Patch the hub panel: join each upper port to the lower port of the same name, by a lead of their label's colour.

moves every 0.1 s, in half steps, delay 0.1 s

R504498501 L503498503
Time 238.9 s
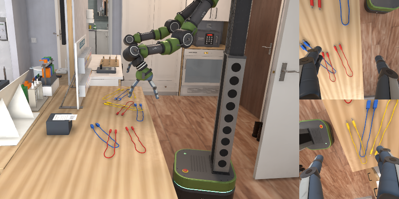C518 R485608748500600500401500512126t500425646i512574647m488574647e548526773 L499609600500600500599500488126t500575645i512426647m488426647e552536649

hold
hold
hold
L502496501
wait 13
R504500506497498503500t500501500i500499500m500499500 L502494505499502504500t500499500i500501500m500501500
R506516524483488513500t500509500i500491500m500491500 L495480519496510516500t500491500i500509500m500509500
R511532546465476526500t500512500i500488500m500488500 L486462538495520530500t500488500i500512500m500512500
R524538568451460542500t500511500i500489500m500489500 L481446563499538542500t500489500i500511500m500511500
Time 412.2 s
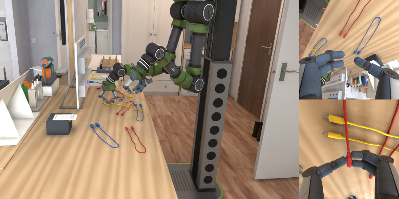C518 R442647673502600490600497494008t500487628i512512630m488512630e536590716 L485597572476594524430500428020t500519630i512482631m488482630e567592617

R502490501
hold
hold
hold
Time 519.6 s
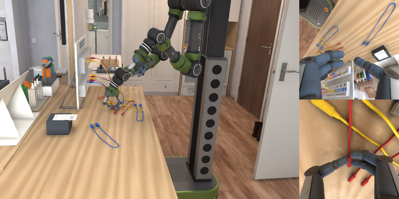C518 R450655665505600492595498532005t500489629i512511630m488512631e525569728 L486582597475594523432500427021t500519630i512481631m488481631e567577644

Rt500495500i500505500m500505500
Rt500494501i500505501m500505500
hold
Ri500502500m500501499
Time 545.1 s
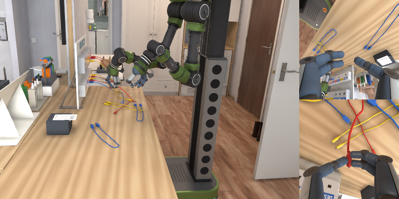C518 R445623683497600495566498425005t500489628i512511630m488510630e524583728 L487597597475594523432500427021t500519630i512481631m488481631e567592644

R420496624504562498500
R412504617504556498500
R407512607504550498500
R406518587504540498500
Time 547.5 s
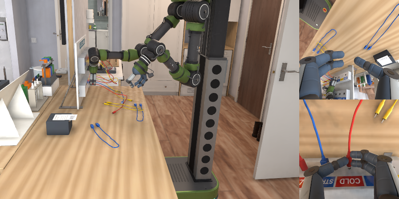C518 R408629715495600498519499402003t500490627i512510631m488510631e495568730 L487597597475594523432500427021t500519630i512481631m488481631e567592644

R496500499t500511493i500487491m500488492
R496498499501500503500
R493496500
R492496502501498506500
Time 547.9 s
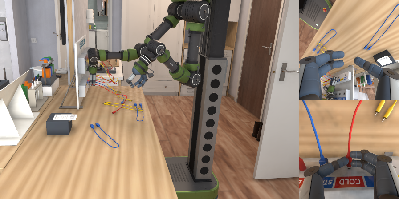C518 R407630714495600498519499402003t500490627i512510631m488510631e494567730 L487597597475594523432500427021t500519630i512481631m488481631e567592644

R492496502
R493496500499500504500
hold
Rt500511494
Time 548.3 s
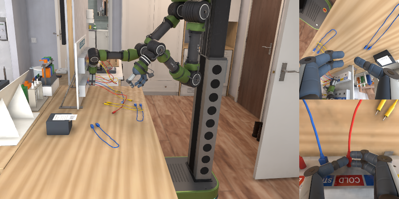C518 R407630714493600498519500402003t500490627i512510631m488510631e494567730 L487597597475594523432500427021t500519630i512481631m488481631e567592644

hold
hold
R491498503t500517489i500482487m500483488
R484500502499500502500t500518487i500481486m500482487
R479500503t500518487i500480485m500481486
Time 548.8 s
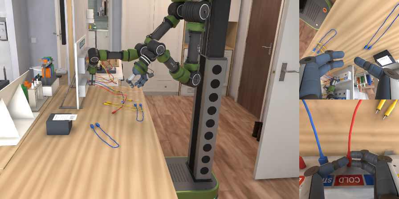C518 R406630714492600498519500402002t500491626i512510631m488510631e494567730 L487597597475594523432500427021t500519630i512481631m488481631e567592644

R477498502
R480498501501500503500
Rt500518488
R487500501m500480486
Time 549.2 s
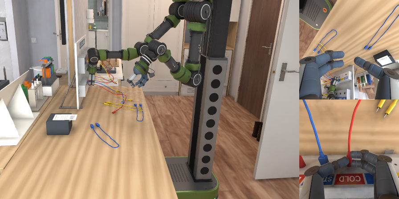C518 R405630714492600498519500402002t500491626i512510631m488510631e492565729 L488596597475594523432500427021t500519630i512481631m488481631e567592644

R494500501
R496500502
hold
hold
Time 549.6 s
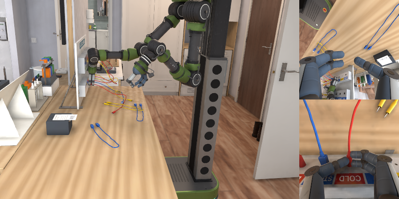C518 R405630714491600498519500402002t500491626i512510631m488510631e493566729 L487597597475594523432500427021t500519630i512481631m488481631e567592644

Rt500517489i500479484
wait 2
Rt500509495i500489493m500489493
Rt500501500i500499500m500499500
Rt500498500i500501500m500501500
Rt500497500i500502500m500502500
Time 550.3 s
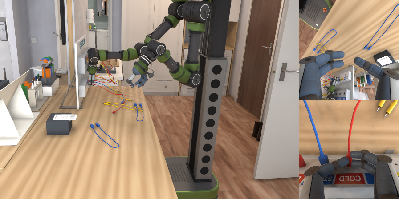C518 R405630714491600499519500402003t500491626i512511631m488511631e493566729 L487597597475594523432500427021t500519630i512481631m488481631e567592644

Rt500497500i500503500m500503500
Rt500493501i500507499m500507499
Rt500491502i500507499
Rt500494502i500504499
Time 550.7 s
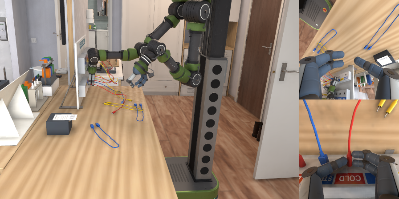C518 R405630714491600498519500402012t500486627i512515631m488515631e493566729 L487596597475594523432500427021t500519630i512481631m488481631e567592644

Ri500501500m500501500
Rt500500501
R508490503t500500501 L497506515
R527472506 L497516537500502500500
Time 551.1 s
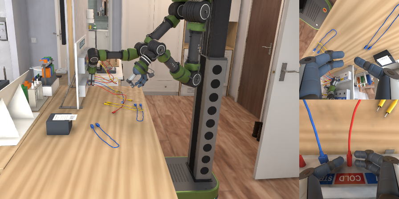C518 R405629714491600498519500402021t500480629i512519630m488519630e493566729 L487597598475594523432500427021t500519630i512481631m488481631e567592644

R555452511 L499526567498506499500
R590438517 L504534594499512497500
R619432524499494502500 L508542618499518497500
R638434527498488503500 L507550634501524496500
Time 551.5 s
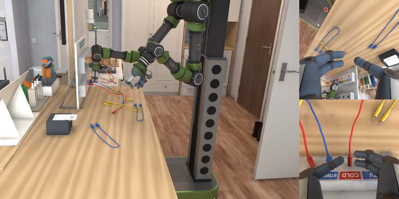C518 R413623716491600498519500402021t500480629i512519630m488518630e500573731 L486601607477594524429500429021t500519630i512481631m488481631e573592648

R649438529497478505500 L504556642499528494500
R652440532497472508500 L501560647497532493500
R655440534497466508500 L499560649497536493500
R658440538496462509500 L499560649498538492500
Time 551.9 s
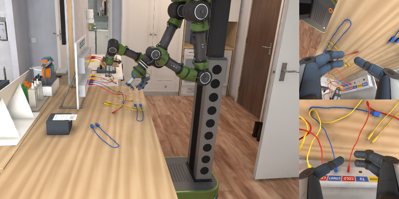C518 R436613720487599495530499405021t500480629i512519630m488518630e520585738 L487610630484595525419502441021t500519630i512481631m488481631e585590650

R658442545495458511500 L502560648498538492500
R655442553494456513500 L504560649498538492500
R641446573494454513500 L503562651497538493500
R616450596492454512500 L501562650497536493500
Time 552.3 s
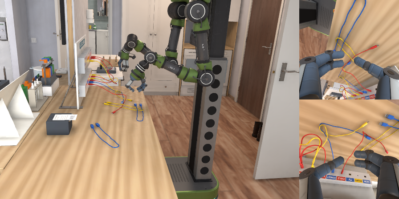C518 R460604727482598489551500414021t500480629i512519630m488518630e544591748 L487620653494596526409506459021t500519630i512481631m488481631e589589643

R579460623492456509500 L501564647498534496500
R540470642492458509500 L501568643498530496500
R507480651492460509500 L501572625498524496500
R485488656493464510500 L500576601499518497500
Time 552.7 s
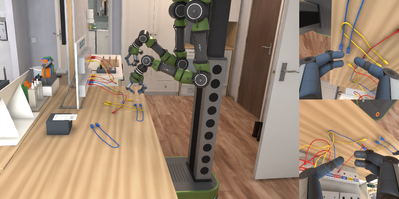C518 R472597749482596478572498431021t500480629i512519630m488518630e567591754 L487632679502597524403508477021t500519630i512481631m488481631e581591637

R474494651493468510500 L501574568499512497500
R470496639494476508500 L501564539
R472498618496482507500 L502548518
R477498595 L502532508
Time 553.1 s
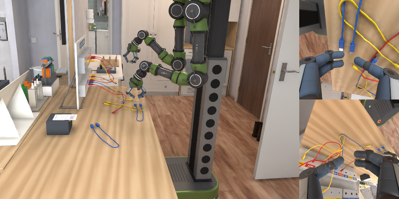C518 R468597769482594472581499442021t500480629i512519630m488518630e562592751 L487642687505597523402509482021t500519630i512481631m488481631e578591638

R486498565501494503500 L503518502502500501500
R494498537
R499498516
hold
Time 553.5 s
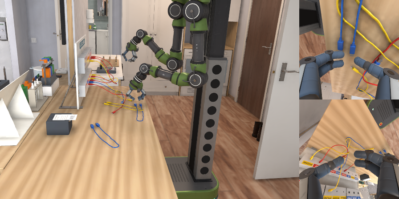C518 R465597779481594471584499445021t500480629i512519630m488518630e554592753 L487645688505597524402509482021t500519630i512481631m488481631e578591637

L501500498
hold
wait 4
R503498495 L502498497
hold
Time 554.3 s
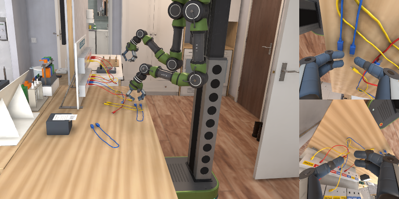C518 R465597780481594471583500445021t500480629i512519630m488518630e554592753 L487645688505597524402509482021t500519630i512481631m488481631e578591637

hold
hold
hold
L499510497489502498500t500499500i500501500
L498520496477502494500t500497498i500503499m500502499
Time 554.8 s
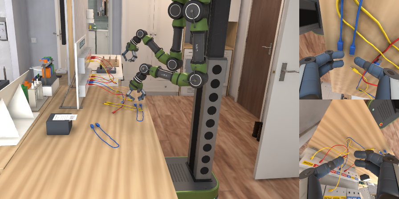C518 R465597779481594471583500445021t500480629i512519630m488518630e554592753 L487645688505597524402509482021t500519630i512481631m488481631e578591637

L497528498468502491500t500499500i500501500m500501500
L496530499467502492500i500501500m500501500
L497532498474502495500
L499534497
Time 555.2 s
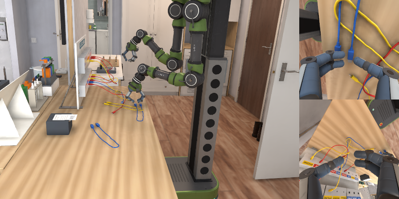C518 R465597779481594471583500445021t500480629i512519630m488518630e554592753 L486650687509599508402510482018t500518629i512483631m488483630e573592640

L501530498494500498500
L503524499
L503514499
hold
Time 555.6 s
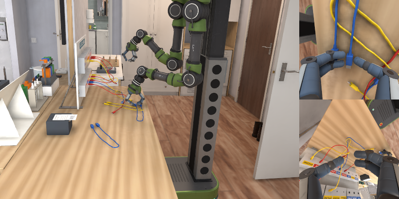C518 R465597779481594471583500445021t500480629i512519630m488518630e554592753 L486654687510599504402510482018t500518630i512484630m488483630e570592641

hold
L503506499i500498502m500500501
hold
Li500497502
hold
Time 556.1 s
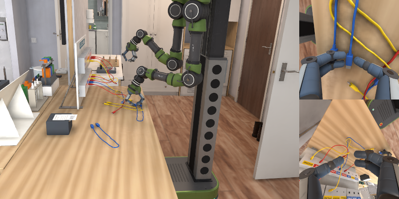C518 R465597779481594471583500445021t500480629i512519630m488518630e554592753 L486654687510599504402511482017t500518630i512484629m488484630e570592641

Li500497503m500499501
Li500497503
Lt500499500m500500501
Lt500495500i500503501m500505500
Lt500495500i500504501
Lt500495500i500504501m500505500
Lt500498498i500499500m500501499
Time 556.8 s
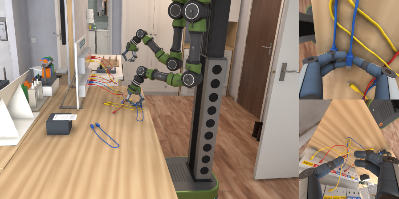C518 R465597779481594471583500445021t500480629i512519630m488518630e554592753 L486654687511599504402511482011t500515630i512487630m488487631e570592641

Lt500494496i500502499m500504498
Lt500490493i500505497m500506496
L504498498m500507496
L504490498i500506498m500508496
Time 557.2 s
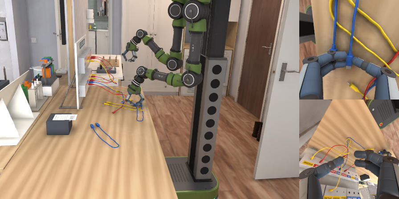C518 R465597779481594471583500445021t500480629i512519630m488518630e554592753 L486654687510599504402511482010t500514628i512487629m488487630e570592641

L504480498
L503468499
L503460499i500507497
L503456499
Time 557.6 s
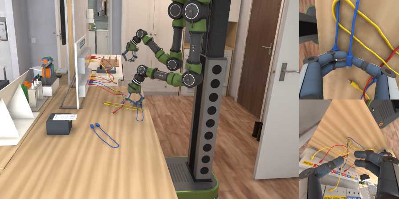C518 R465597779481594471583500445021t500480629i512519630m488518630e554592753 L486651687510599504402511482009t500514628i512486630m488487630e570592641

L501460498
L501468498
L500478500
hold
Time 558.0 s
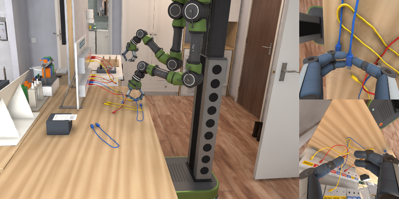C518 R465597779481594471583500445021t500480629i512519630m488518630e554592753 L486646686510599504402510482009t500514628i512486630m488487630e570592641

hold
L503498499
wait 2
L487486484500496500500t500490495i500508496m500509496
L469470467500490500500t500489494i500509495m500509495
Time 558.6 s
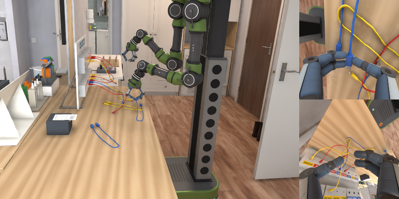C518 R465597779481594471583500445021t500480629i512519630m488518630e554592753 L486645687510599504402511482009t500514628i512486630m488487630e570592641

L447452446500476500500m500510495
L434442430501462498500i500510495
L423438413501448498500
L420442401501436498500
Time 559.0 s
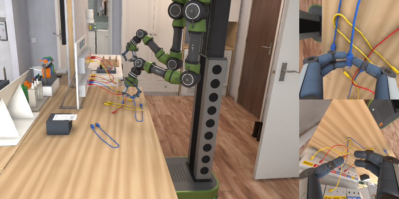C518 R465597779481594471583500445021t500480629i512519630m488518630e554592753 L479639680510599505405511472009t500513628i512487629m488487630e567592643

L420452389503426499500
L423466381503420499500
L427486375503416499500
L433502374503414499500
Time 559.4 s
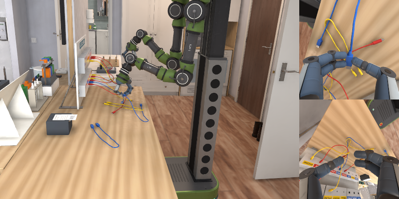C518 R465597779481594471583500445021t500480629i512519630m488518630e554592753 L466631664508599511422513439009t500513628i512487629m488487630e557592646

L438524372503416499500
L443540373502418501500
L449558377502424501500
L457574387502430501500
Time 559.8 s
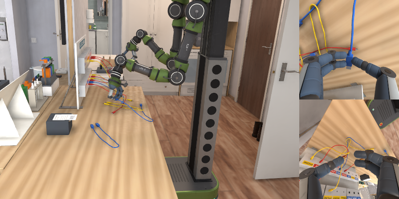C518 R465597779481594471583500445021t500480629i512519630m488518630e554592753 L455633644503599516458515411009t500513628i512487629m488487630e546590645

L466582407502444501500
L476584428499456502500
L485572454499474502500
L493558474499486502500
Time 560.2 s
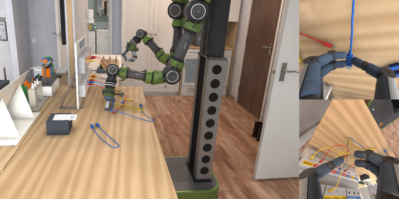C518 R465597779481594471583500445021t500480629i512519630m488518630e554592753 L449646628497599517490517402009t500513628i512487629m488487630e538588642

L499540487
L501524496
L501512498
hold
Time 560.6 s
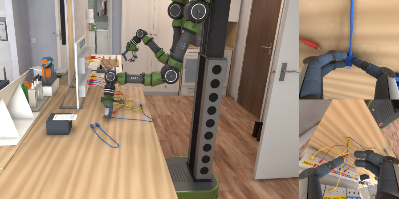C518 R465597779481594471583500445021t500480629i512519630m488518630e554592753 L448654625496599516496516401009t500513628i512487629m488487630e536587641

hold
hold
hold
L482494495
L459490489
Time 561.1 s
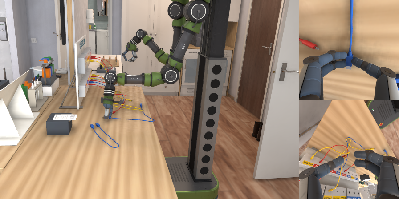C518 R465597779481594471583500445021t500480629i512519630m488518630e554592753 L447654625495599516496516401009t500513628i512487629m488487630e536587641

L441492487
L437496487
L450502488
L465504491t500490495i500510494
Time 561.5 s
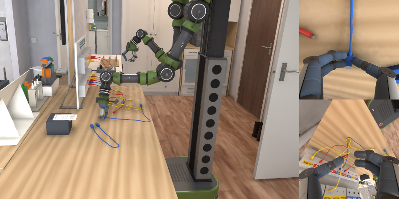C518 R465597779481594471583500445021t500480629i512519630m488518630e554592753 L440654623496599516496516401009t500513628i512487629m488487630e528584640

hold
hold
hold
hold
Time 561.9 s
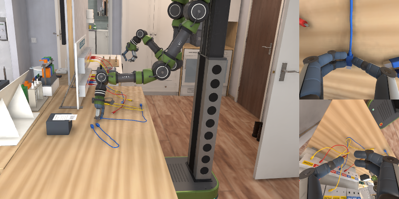C518 R465597779481594471583500445021t500480629i512519630m488518630e554592753 L435654622495599516496516401009t500514629i512487629m488488630e523581639

hold
Lt500495497i500505497m500505497
Lt500500499i500501500m500501500
Lt500501500i500499500m500499500
Lt500502500i500497500m500497500
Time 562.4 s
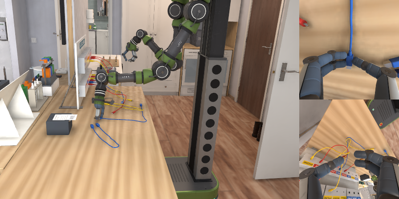C518 R465597779481594471583500445021t500480629i512519630m488518630e554592753 L435654622495599516496516401010t500515629i512487629m488487630e523581639

Lt500503500i500496500m500496500
hold
Li500499500m500497500
Lt500501500i500499501
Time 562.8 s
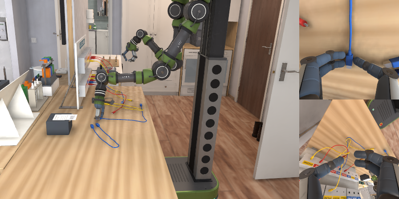C518 R465597779481594471583500445021t500480629i512519630m488518630e554592753 L435654622495599516496516401018t500518629i512483629m488483630e523581639

Lt500501500
Li500499501
L502486501
L503460507
L503442528500502500500
L506436564497504501500
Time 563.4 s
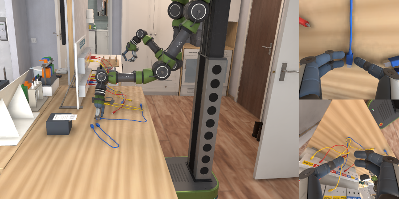C518 R465597779481594471583500445021t500480629i512519630m488518630e554592753 L435651622495599516496516401020t500519629i512482630m488482630e524582639

L507444601494508501500
L509456631493512503500
L511468649491516503500
L512476659489520505500
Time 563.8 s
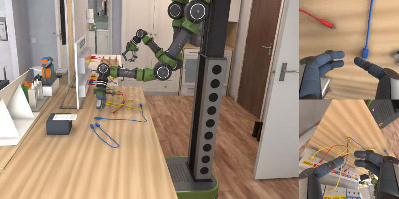C518 R465597779481594471583500445021t500480629i512519630m488518630e554592753 L436644635495599514492514401020t500519629i512482630m488482630e526583644

L512480662488520507500
L512484662488522507500
L512488662489520505500
L512490659489520505500
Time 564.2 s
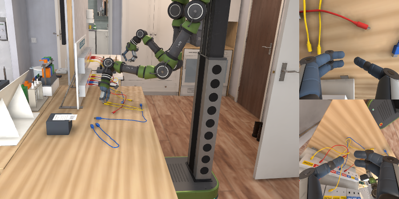C518 R465597779481594471583500445021t500480629i512519630m488518630e554592753 L437640664493600507480506402020t500519629i512482630m488482630e528583655

L511498649492516504500
L512506630495512504500
L510516600498508503500
L507526565
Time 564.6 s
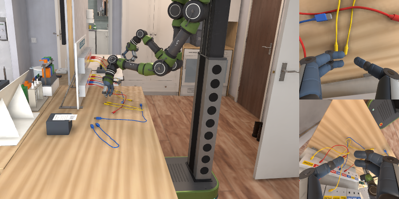C518 R465597779481594471583500445021t500480629i512519630m488518630e554592753 L439640684491600503472501404020t500519629i512482630m488482630e526581663

L504528534
L503524514
L501516506
hold
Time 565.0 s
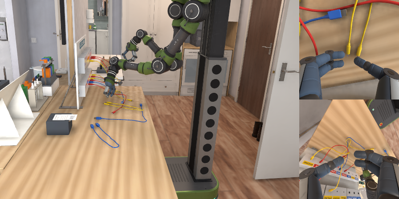C518 R465597779481594471583500445021t500480629i512519630m488518630e554592753 L439644693491600503470500405020t500519629i512482630m488482630e525579667

hold
hold
hold
L508520498
L514540500500502500500t500497499i500503499m500502499
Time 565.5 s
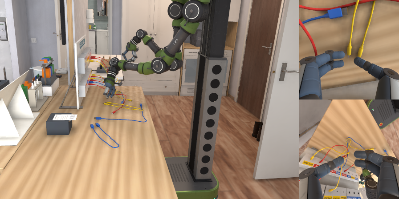C518 R465597779481594471583500445021t500480629i512519630m488518630e554592753 L439645693491600503470500405020t500519629i512482630m488482630e525579667

L514550500t500498500i500502500m500502500
L510546499t500496498i500503499m500504499
L506536499t500501501i500500501m500500501
L504526498500500500500t500501501m500500501
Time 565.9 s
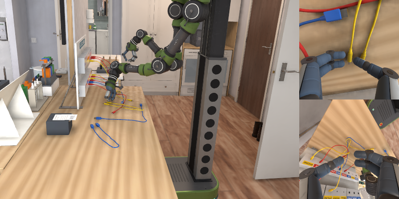C518 R465597779481594471583500445021t500480629i512519630m488518630e554592753 L441652693491600503469500405015t500517628i512484630m488484630e525579667

L501516498
L501510498
hold
hold
